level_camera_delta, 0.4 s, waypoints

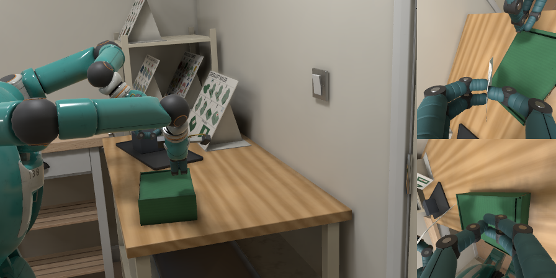R -102 394 1258, -5 76 64, 7 64 -76, 0, tips 0 -6 145, 12 3 146, -12 4 146. L -150 329 1381, 66 75 4, -65 60 -48, 0, tips 0 8 129, 12 -5 130, -12 -5 130. Base. Camera 539, -2 25 97, 100 6 0

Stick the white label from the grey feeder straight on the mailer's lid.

R500500500t500502499i500499499m500499499 L512509447536533497500t500494496i500504497m500505497 B500500500
